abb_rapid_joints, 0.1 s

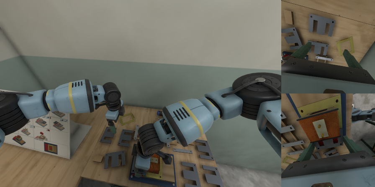R joints 119 13 -119 117 78 -54 26, 351 4 49, 3 17 -99, -99 16 0, 95. L joints 110 28 -98 91 87 -80 -36, 524 127 93, 0 0 -100, 99 -16 0, 106. Torso joints 439. Head 0 38. Camera 182 0 564, 79 0 -62, 0 -100 0
T_ROB_R: MoveAbsJ [119.2,13.2,-118.5,117.3,77.8,-54.4,25.8], vmax, fine, tool0;
T_ROB_R: g_MoveTo 95.3;
T_ROB_L: MoveAbsJ [109.8,28.2,-98.1,90.9,86.9,-80.5,-36.3], vmax, fine, tool0;
T_ROB_L: g_MoveTo 106.0;
Set_torso [439.3];
Set_head [0.0,38.1];

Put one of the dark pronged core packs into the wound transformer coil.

T_ROB_R: MoveAbsJ [119.1,15.1,-119.2,119.1,76.7,-54.1,25.8], vmax, fine, tool0;
T_ROB_R: g_MoveTo 85.0;
